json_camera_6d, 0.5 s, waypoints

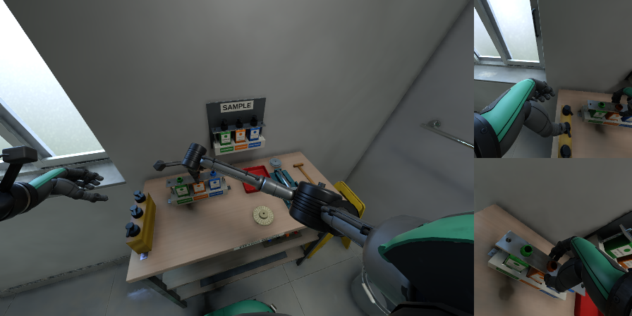R -164 77 645, -1 74 67, -26 -65 71, 35, tips 14 23 124, 23 72 125, 7 73 125, -10 43 56, -22 42 51. L -374 82 428, 41 38 83, 66 50 -56, 64, tips 15 -7 124, 21 -86 125, 4 -86 126, -12 -87 121, -28 -89 109. Base. Camera 600, 1 -76 -65
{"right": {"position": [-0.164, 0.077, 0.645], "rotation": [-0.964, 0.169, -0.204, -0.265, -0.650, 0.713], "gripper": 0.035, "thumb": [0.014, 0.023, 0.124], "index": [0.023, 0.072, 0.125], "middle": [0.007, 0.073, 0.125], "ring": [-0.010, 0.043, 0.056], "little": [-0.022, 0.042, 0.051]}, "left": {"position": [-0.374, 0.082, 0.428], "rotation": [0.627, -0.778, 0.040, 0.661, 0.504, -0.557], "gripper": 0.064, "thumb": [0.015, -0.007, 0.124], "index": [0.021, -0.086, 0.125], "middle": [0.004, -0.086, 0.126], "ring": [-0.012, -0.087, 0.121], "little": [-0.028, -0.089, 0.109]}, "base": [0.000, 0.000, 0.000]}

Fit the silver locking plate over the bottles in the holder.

{"right": {"position": [-0.164, 0.076, 0.644], "rotation": [-0.964, 0.169, -0.204, -0.265, -0.650, 0.712], "gripper": 0.038, "thumb": [0.014, 0.020, 0.124], "index": [0.024, 0.075, 0.125], "middle": [0.006, 0.075, 0.125], "ring": [-0.010, 0.043, 0.056], "little": [-0.022, 0.042, 0.051]}, "left": {"position": [-0.374, 0.082, 0.428], "rotation": [0.627, -0.778, 0.040, 0.661, 0.504, -0.557], "gripper": 0.064, "thumb": [0.015, -0.007, 0.124], "index": [0.021, -0.086, 0.125], "middle": [0.004, -0.086, 0.126], "ring": [-0.012, -0.086, 0.121], "little": [-0.027, -0.089, 0.110]}, "base": [0.000, 0.000, 0.000]}
